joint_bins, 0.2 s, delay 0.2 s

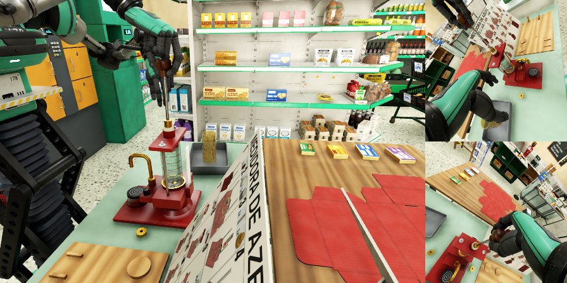R joints 73 23 -66 107 42 -99 68, 479 1 1176, 0 0 -100, 100 0 0, 16, tips 15 30 124, 23 60 125, 6 62 125, -10 43 56, -22 42 51. L joints 6 56 -12 129 67 -70 -11, 376 187 1056, 0 0 -100, -64 77 0, 76, tips 15 -1 124, 24 -92 126, 6 -92 125, -10 -41 66, -21 -39 60. Torso joints 408. Camera 691 -558 1255, -16 90 -41, 99 17 -1

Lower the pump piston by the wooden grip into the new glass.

126 131 123 130 126 133 131 2 128 128 128 128 128 128 128 128 128 128 128 128 128 128 128 128 128 128 128 128 128 128 202 128 128 128 128 128 128 128 128 128 128 128 128 128 128 128 128
